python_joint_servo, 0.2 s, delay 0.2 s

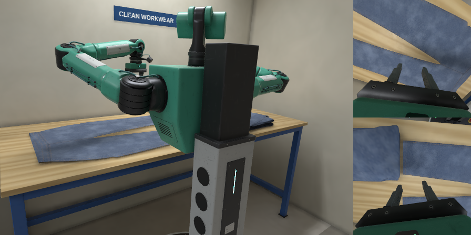R joints 101 84 -79 120 102 -108 23, 433 -451 1023, 0 0 -100, -25 97 0, 55. L joints 107 22 -85 97 -73 99 -88, 545 27 1066, 0 0 -100, -25 97 0, 55. Torso joints 542. Base. Camera -679 605 1248, 79 -55 -25, -56 -83 5
right.servo_j([1.763, 1.473, -1.384, 2.088, 1.776, -1.878, 0.397])
right.gripper.move(0.055)
left.servo_j([1.865, 0.381, -1.477, 1.695, -1.278, 1.731, -1.537])
left.gripper.move(0.055)
torso.move(0.542)
base.move(0.000, 0.000, 0.000)

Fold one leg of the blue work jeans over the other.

right.servo_j([1.714, 1.360, -1.387, 1.957, 1.715, -1.844, 0.177])
left.servo_j([1.845, 0.502, -1.505, 1.684, -1.321, 1.736, -1.482])
